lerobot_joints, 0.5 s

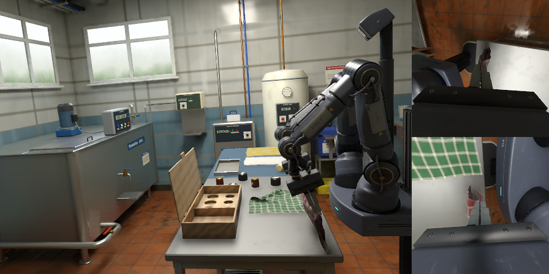R joints 102 -54 126 102 35 75 -77, 293 47 1007, -34 0 -94, -94 1 34, 1. L joints -15 15 -29 116 -18 68 -92, 296 305 1005, -35 1 -94, 94 -1 -35, 2. Torso joints 562. Base. Camera 468 1398 1433, 16 -98 -15, -99 -15 -8
{"right_j1.pos": 101.9, "right_j2.pos": -54.0, "right_j3.pos": 126.3, "right_j4.pos": 102.4, "right_j5.pos": 34.7, "right_j6.pos": 75.3, "right_j7.pos": -77.0, "right_grip.pos": 1, "left_j1.pos": -14.6, "left_j2.pos": 14.9, "left_j3.pos": -29.2, "left_j4.pos": 116.2, "left_j5.pos": -18.1, "left_j6.pos": 67.5, "left_j7.pos": -92.4, "left_grip.pos": 2, "t1.pos": 561.6, "forward.pos": 0.0, "left.pos": 0.0, "turn_left.pos": 0.0}

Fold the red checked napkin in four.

{"right_j1.pos": 117.5, "right_j2.pos": -71.3, "right_j3.pos": 125.4, "right_j4.pos": 84.9, "right_j5.pos": 42.4, "right_j6.pos": 81.0, "right_j7.pos": -86.4, "right_grip.pos": 3, "left_j1.pos": -8.4, "left_j2.pos": 38.1, "left_j3.pos": -27.6, "left_j4.pos": 97.7, "left_j5.pos": -9.0, "left_j6.pos": 65.9, "left_j7.pos": -98.1, "left_grip.pos": 0, "t1.pos": 561.0, "forward.pos": -0.2, "left.pos": 0.0, "turn_left.pos": 0.0}
